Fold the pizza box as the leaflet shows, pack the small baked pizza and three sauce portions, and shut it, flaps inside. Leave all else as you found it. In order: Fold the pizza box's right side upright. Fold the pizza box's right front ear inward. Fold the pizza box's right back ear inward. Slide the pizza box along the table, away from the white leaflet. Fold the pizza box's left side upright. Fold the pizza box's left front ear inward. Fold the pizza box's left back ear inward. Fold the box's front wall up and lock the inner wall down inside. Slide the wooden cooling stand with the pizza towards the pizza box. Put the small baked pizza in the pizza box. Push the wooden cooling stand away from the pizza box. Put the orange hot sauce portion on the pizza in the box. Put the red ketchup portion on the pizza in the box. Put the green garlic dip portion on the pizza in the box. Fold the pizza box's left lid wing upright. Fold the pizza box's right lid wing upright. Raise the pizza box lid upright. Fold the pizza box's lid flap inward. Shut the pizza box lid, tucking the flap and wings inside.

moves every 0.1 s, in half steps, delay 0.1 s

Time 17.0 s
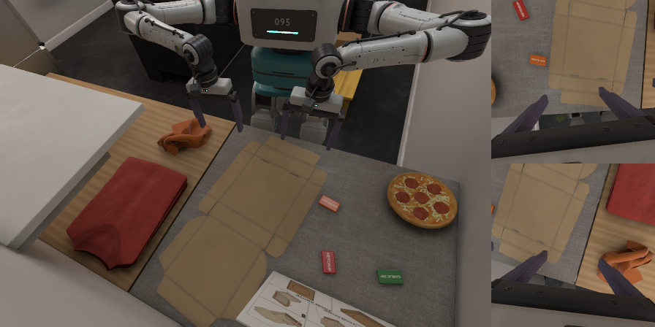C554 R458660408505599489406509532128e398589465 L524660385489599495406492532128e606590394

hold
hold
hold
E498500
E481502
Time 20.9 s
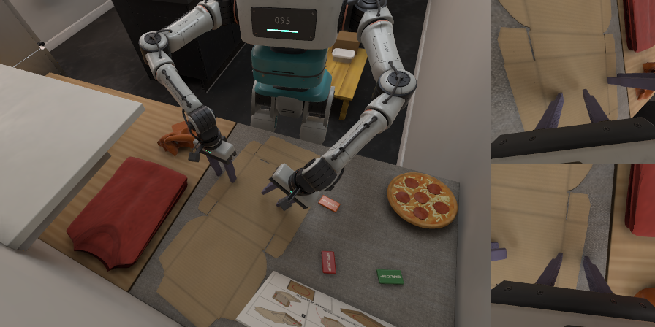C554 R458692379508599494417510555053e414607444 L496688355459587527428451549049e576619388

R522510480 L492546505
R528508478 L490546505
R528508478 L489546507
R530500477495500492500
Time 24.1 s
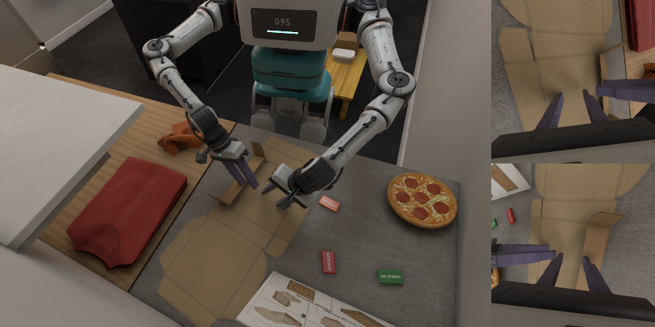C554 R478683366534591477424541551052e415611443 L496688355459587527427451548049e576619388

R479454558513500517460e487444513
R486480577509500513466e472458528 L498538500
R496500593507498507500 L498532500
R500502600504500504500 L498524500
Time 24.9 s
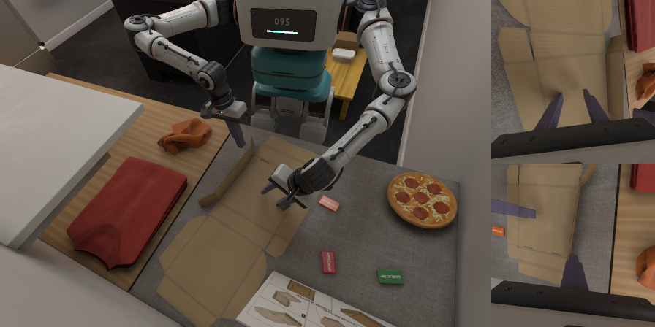C554 R474675402518597487419522554000e403598456 L496688355459587527427451548051e577619387

R506574524
R523566514
R545542514
R562520503
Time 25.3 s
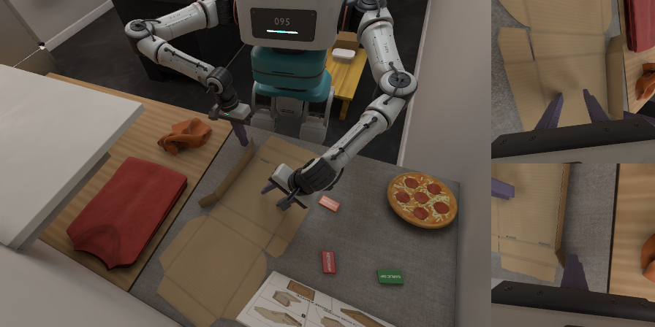C554 R476687411517598488419521555000e402603456 L496688355459587528428451548051e577619388

R569508486e552500445
R561502465502500502500
R546502446504500504500
R522502432507500507500
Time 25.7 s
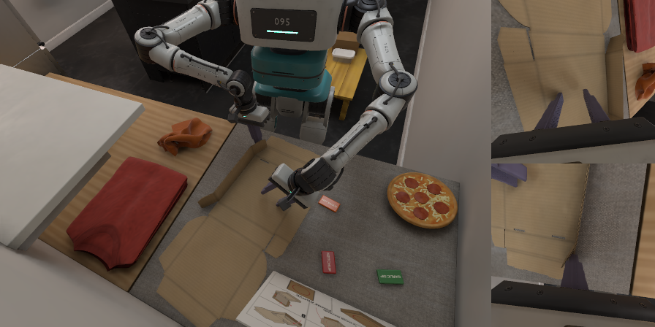C554 R490690408516598489419520555000e413604445 L496688355459587527428451548051e577619387

R498504426507500511500
R470504434507500511500
R451502446505500510500
R449502466502500506500
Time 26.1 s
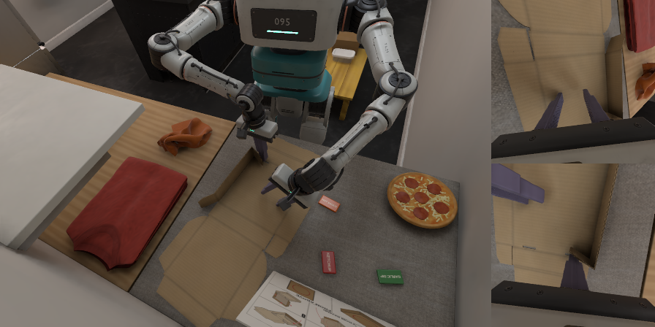C554 R491690394508600495418510556000e424605437 L496688355459587527428450548051e577619388

R457504486
R473504494
hold
hold
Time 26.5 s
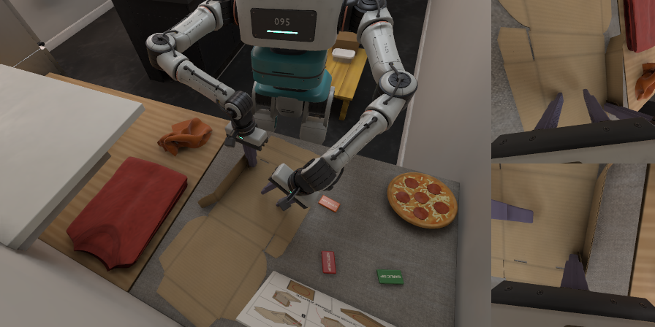C554 R482690389506600496417507556000e421605438 L496688355459587527428451548051e577619387

hold
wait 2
R498504496
hold
R500504496
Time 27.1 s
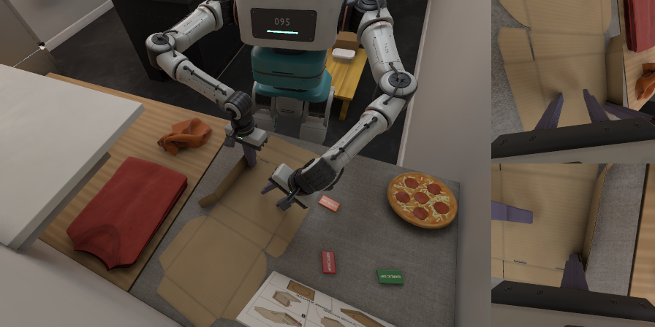C554 R482690389506600495417507556000e421605438 L496688355459587527428450548051e577619388

Re504494498
hold
hold
hold
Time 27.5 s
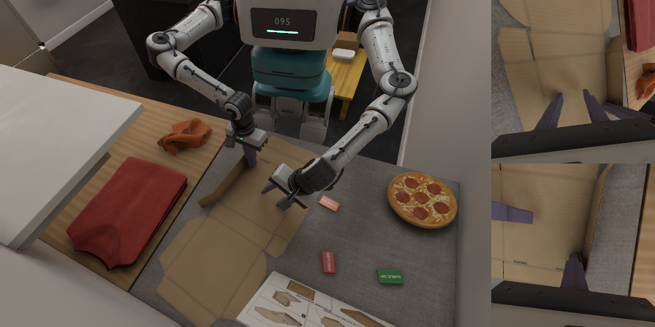C554 R482690389506600495417507556000e422604438 L496688355459587527428450548051e577619388

R518482504
R537460509
R537436509500498498500
R518426504498500496500
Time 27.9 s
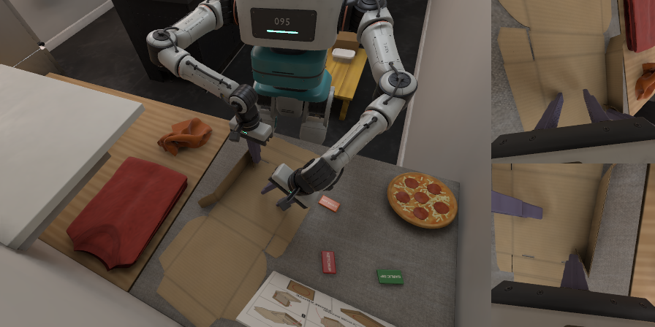C554 R487684391506600495417508556000e423602437 L496688355459587527428450548051e577619388

R474448480492502495500e472472522
R436478455485502493500e453490534
R417494445483502493500e447506539
R413500443481502494500e451510538
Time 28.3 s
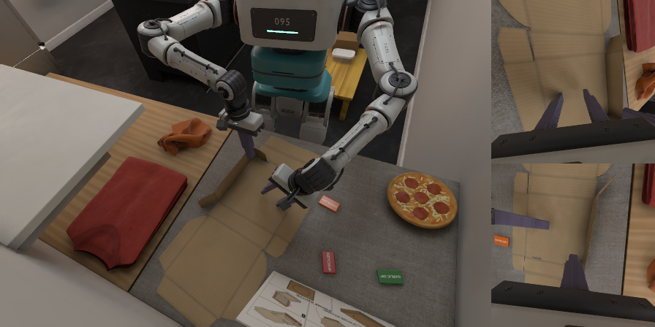C554 R479674385510599487418516555000e418597442 L496688355459587527428450548051e577619388

R413504443482504496500
R413504443482504496500
R415502441482502496500
R415502443484502495500
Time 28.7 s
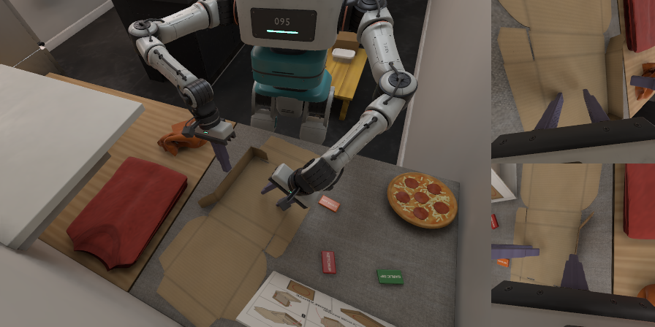C554 R460673373514595472420527554000e408600450 L496688355459587527428450548051e577619388

R417506445484504495500
R423516448484504495500
R447542462488502497500e491524511
R474568476
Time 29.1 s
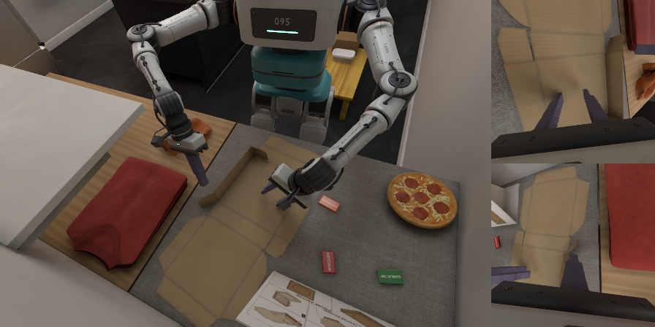C554 R443676361517591461423536552000e402605456 L496688355459587527428451548051e577619388

R490568473
R497552460
R512528447
R529510437
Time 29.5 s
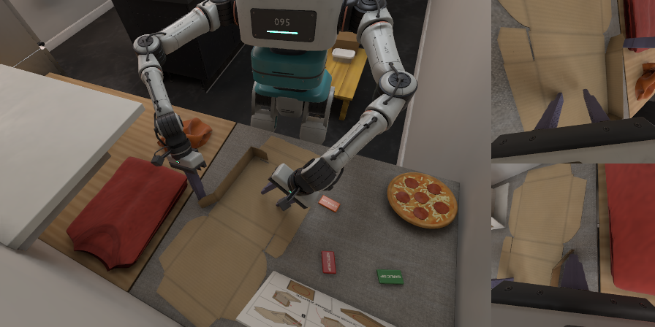C554 R441689354517590460423537552000e405612452 L496688355459587527428451548051e577619387

R548502446500500502500
R559502461502500506500
R563504483509502515500e562478455
R563504505516502523500
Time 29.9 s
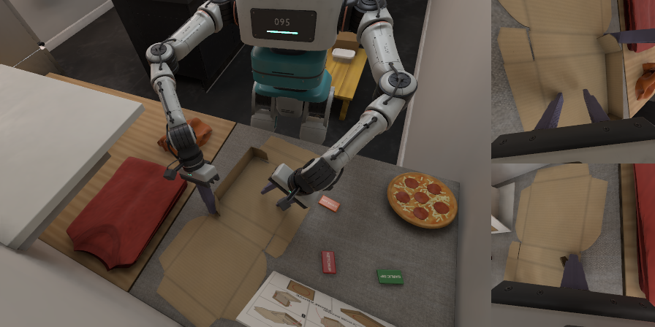C554 R452689345514592462422533552000e417614441 L496688355459587527428451548051e577619387

R555502530518500527500
R544506548518500527500
R529508560514500519500
R503504556507500511500
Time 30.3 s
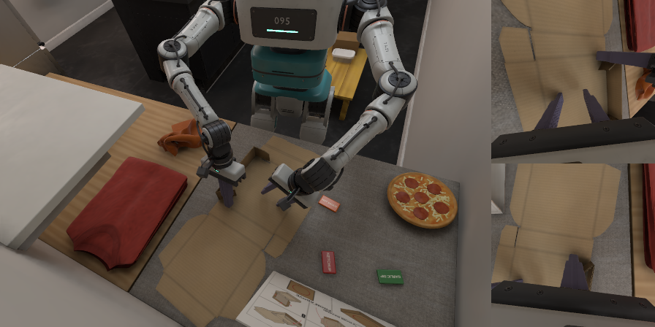C554 R463689352495596474417511555000e430608434 L496688355459587527428451548051e577619388

R490502547
R489502535
R492504519
hold
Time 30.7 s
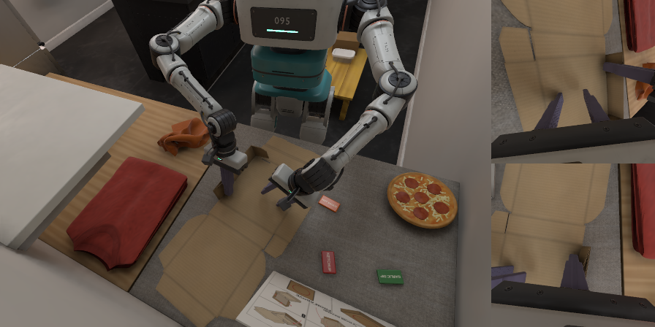C554 R461689362492597475417508555000e424605437 L496688355459587527428451548051e577619388

hold
hold
R504486478502502500500e519490490
R510468455500502498500e535486481
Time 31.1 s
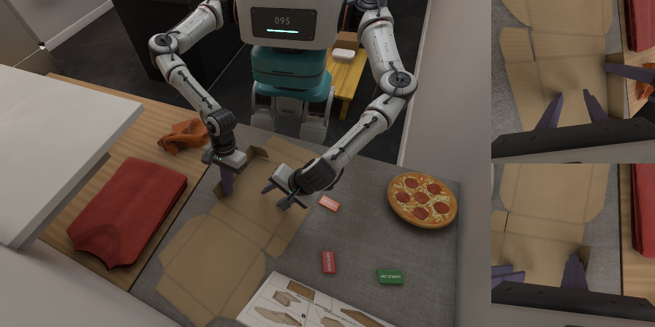C554 R461689362493597476417508556000e423605437 L496688355459587527428451548051e577619388

R510446449498502496500
R505438461498502494500
R511450487495500484500
R523470510494496472500
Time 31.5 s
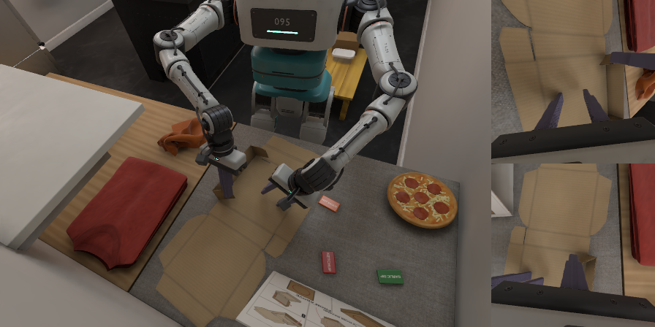C554 R463677353496596474418512557000e429601434 L496688355459587527428451548051e577619387

R528490526495494468500
R533504531495494466500
R537510533495494466500e447522539
R535512533497494466500 Le498504500
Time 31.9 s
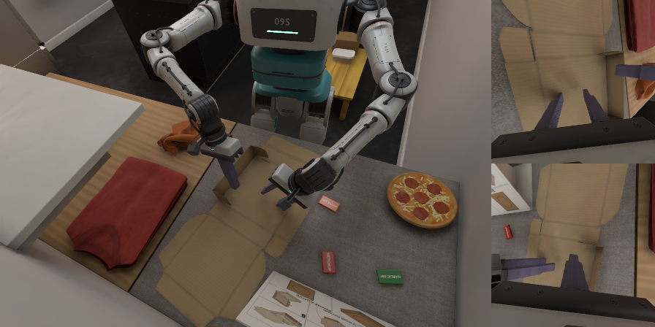C554 R470674359521593470422534552000e417604441 L496688355459587527428451548051e577619387

R533520533497496466500
R529534532497496470500
R520554520498496480500
R508566505499498490500
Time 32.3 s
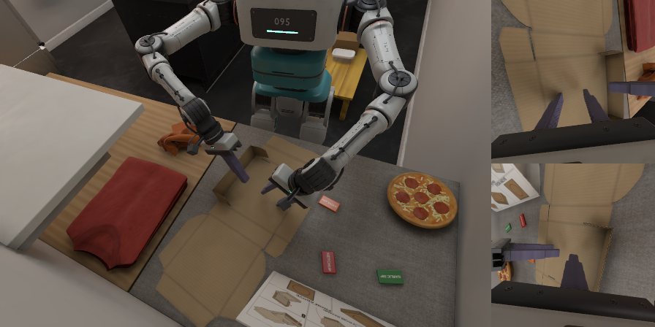C554 R477680367542585469430553549000e408611449 L496688355459587527428451548051e577618387

R502562500
R498548498
R498528498
hold
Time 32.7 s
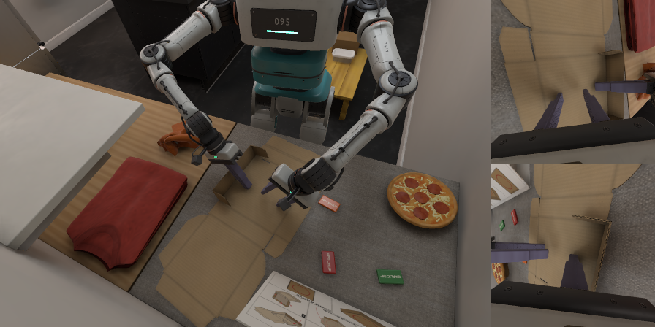C554 R478690367545583468432555548000e408619450 L496688355459587527428451548051e577618387

hold
R503514514 L504514518
R509514531502498502500 L509510535502502502500
R514514549502496502500 L515510553
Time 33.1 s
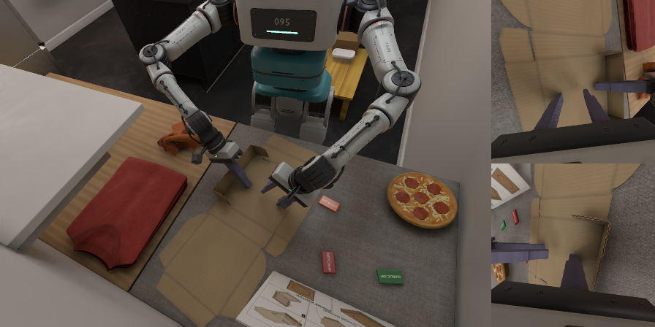C554 R478691368545583468432556547000e407619451 L496688356459587526428451549052e579618387

R517512557 L517512561504500500500
R517514559504496502500e484494519 L517512563
R517514557e487494515 L517512561504498500500
R516514551504496500500e489494513 L517512555
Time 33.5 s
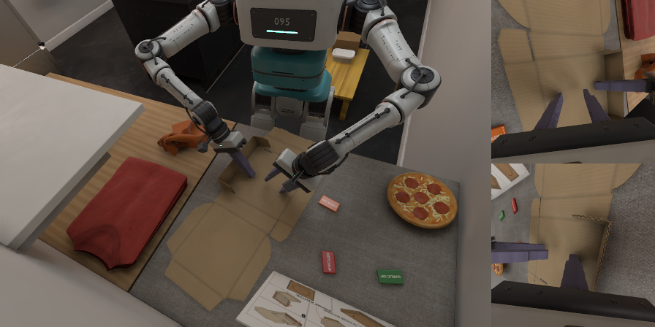C554 R481691379545583468430555546000e403618456 L500688368458587526428451548052e590617388

R514514545e491496511 L514512547
R508514529e498504504 L509512531
hold
L501512510504500500500
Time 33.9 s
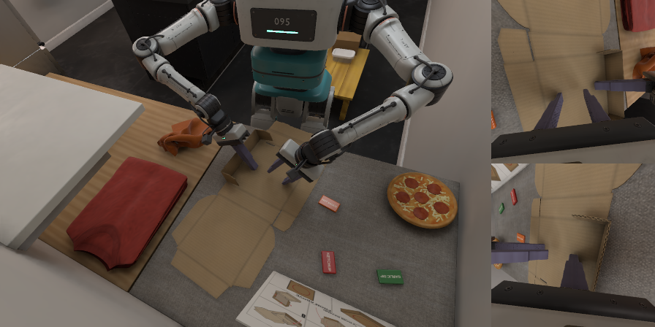C554 R484690386546583468430556545000e401617459 L502687374458587526427451548052e597617390

hold
hold
L510484501502500496500
L520458494499500490500
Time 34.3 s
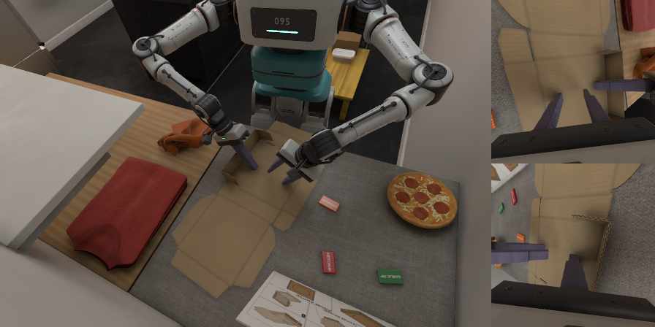C554 R484691386546583469430556545000e401617459 L502687375458587525427451548052e597617390

L532460475493500485500
R501510506 L545482464486500477500
R502496502e502504498 L551496460484500475500e492464497
R502482500e501484494 L551498460484502475500
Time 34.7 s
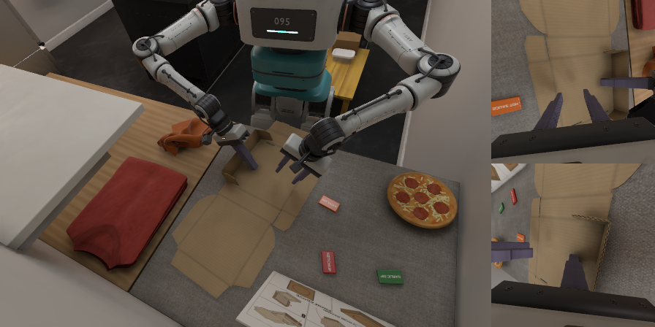C554 R484690386546583469430555545000e401617459 L510681369471594518421466551053e597610389

R500480498e501480494 L551502460484502475500
R500490498e502496498 L549514462486500475500
L534536473490500481500
L517552487493500491500
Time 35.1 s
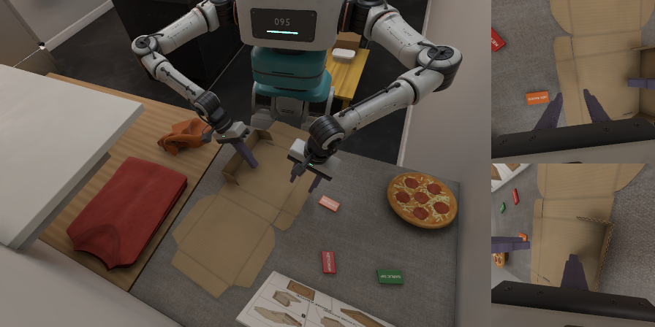C554 R484688386546584470430555546000e401615458 L521683360488599508417486554053e595605389

L510538495
L502512498
hold
hold
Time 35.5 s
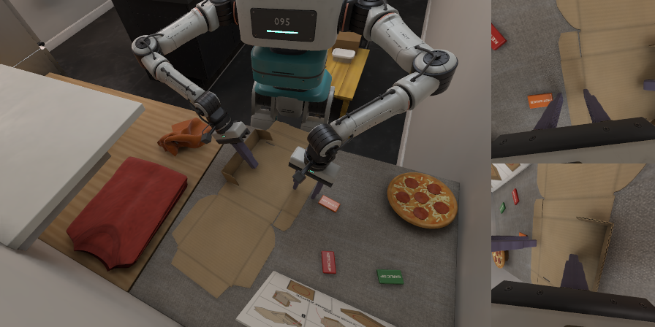C554 R484688386546584470430555546000e401615458 L523689359491599506417489554053e594607388

hold
hold
hold
R500498502
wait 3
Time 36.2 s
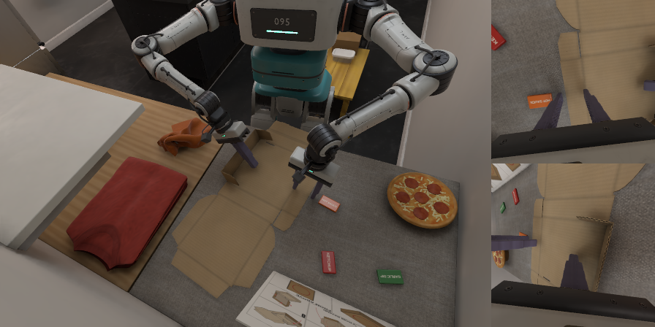C554 R484687386546584470430555546000e401615458 L522689359491599506417489555053e594607388

R500518500 L500508502
R500536502 L500516504
R500544502 L498520502
R498548502 L498516502
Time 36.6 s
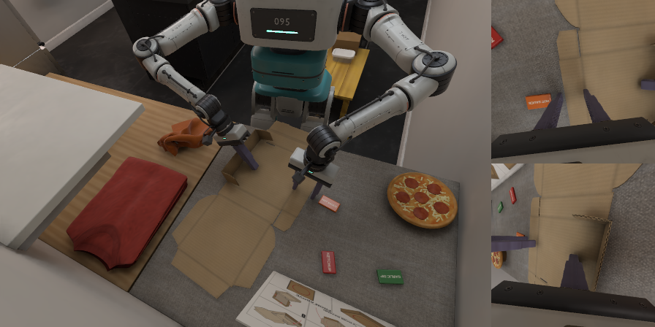C554 R484691386546583469430555545000e401617458 L522691360491599506417489554053e594608388

R498550502 L494512501
L490510503
R500550502 L483510509502500500500
R502550500 L475510514
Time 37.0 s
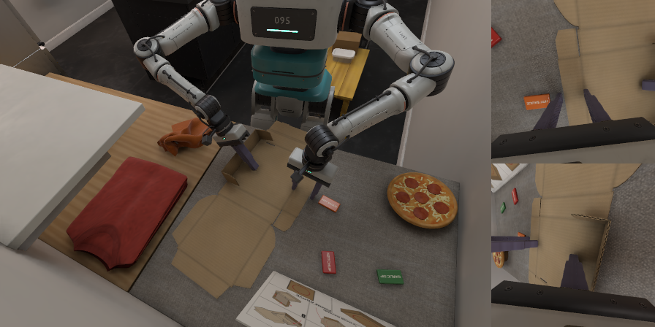C554 R484691386547582468431557544000e401618459 L522692360492600504417491554054e593609388

R504550498 L471508516
R506550498 L467508519
L467500519507502507500
L468492521509502511500
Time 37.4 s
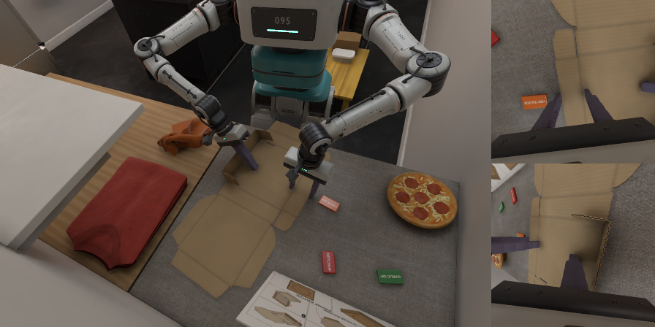C554 R484691386547583469430556545000e401618459 L521692361495600503416494554058e591608388

L466486521509502513500
L466482521511502513500
L464480521511502515500e504496500
L464478521514500519500e510498501
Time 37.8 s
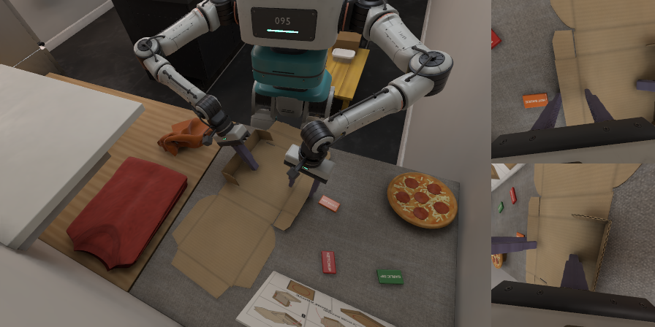C554 R484691386546583469430556545000e401618459 L520689361492600504416491554059e592608388

R504550498 L458470526518500525500e520504504
R502550500 L450462530523502532500e522508504
R500550500 L431472542523502534504
R498550502 L420496551521502530500
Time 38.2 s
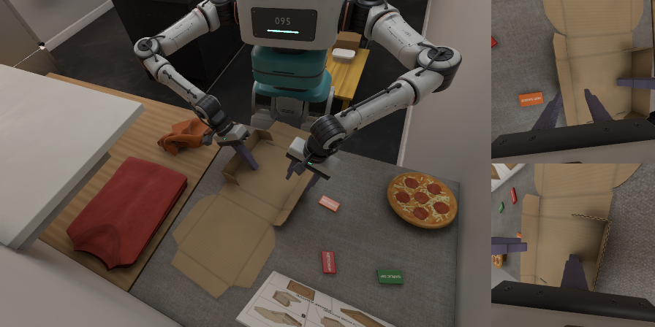C554 R484691386547583469430556545000e401618459 L516680364479597513419476553057e596606389

L422532549518502525500
L445560533513500517500
L473562512509500511500
L484552505507500509500
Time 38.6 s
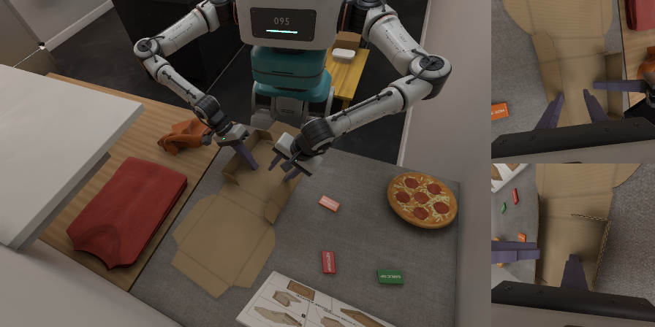C554 R484691386548582468431557544000e401619459 L503682373466592522423460550052e593611388

L488550503
R498550502 L492546503
hold
hold
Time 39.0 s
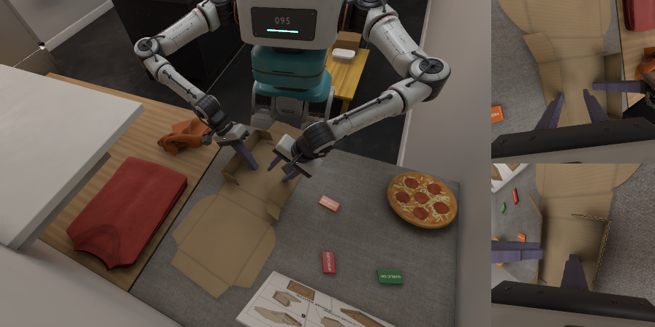C554 R484691386547582468431557544000e401619459 L502683373464590523424457549051e593613388

hold
hold
hold
hold
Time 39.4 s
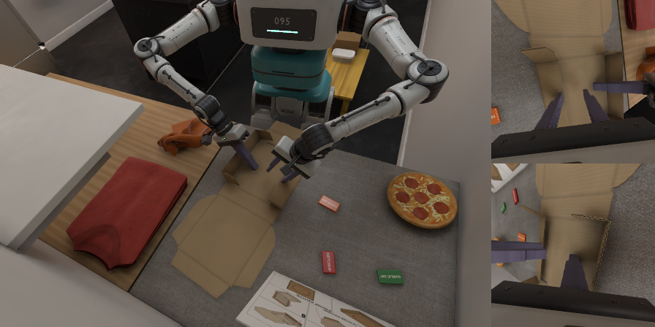C554 R484691386548582468431557544000e401619459 L501685374464590523424457549051e593614388

hold
hold
hold
L515490487497500492460e504476500
